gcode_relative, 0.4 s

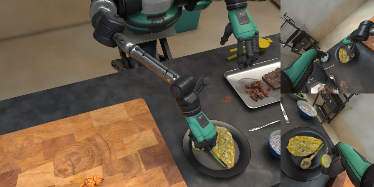R 757 -97 65, 3 -9 -100, 90 43 -1, 26, tips 15 17 125, 15 71 125, 6 45 63, -10 43 56, -22 41 51. L 606 56 287, 0 0 -100, -100 0 0, 96, tips 15 12 123, 21 -106 124, 4 -106 125, -13 -107 122, -28 -104 102. Camera 1216 -484 935, -63 24 -74, 34 94 1

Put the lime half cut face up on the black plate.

T1 G91 G1 X2.7 Y9.1 Z-25.6 A0.3 B-0.2 C-0.3 S11.6
T2 G91 G1 X0.1 Y0.1 Z-0.1
